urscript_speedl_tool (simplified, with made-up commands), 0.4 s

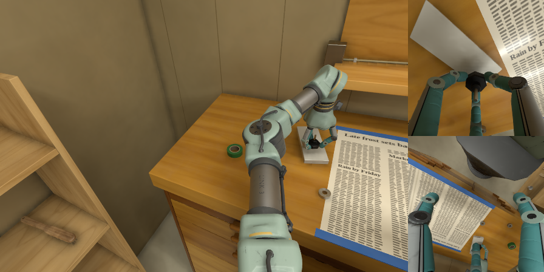R 350 349 217, 0 100 0, -88 0 48, 142, tips 0 -82 147, 71 41 147, -71 41 147. L 321 566 623, 1 100 4, 88 1 -48, 35, tips 0 25 146, 22 -13 146, -22 -13 146. Camera 631, -7 62 78, 99 12 0

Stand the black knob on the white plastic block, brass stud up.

right: speedl(in_tool([0.001, 0.001, 0.000, 0.00, 0.00, 0.00]), a=5)
right: rq_move(0)
right: set_thumb([0.000, 0.000, 0.000])
right: set_index([0.000, 0.000, 0.000])
right: set_middle([0.000, 0.000, 0.000])
left: speedl(in_tool([0.003, 0.007, 0.010, 0.00, 0.00, 0.00]), a=5)
left: rq_move(218)
left: set_thumb([0.000, 0.000, 0.000])
left: set_index([0.000, 0.000, 0.000])
left: set_middle([0.000, 0.000, 0.000])
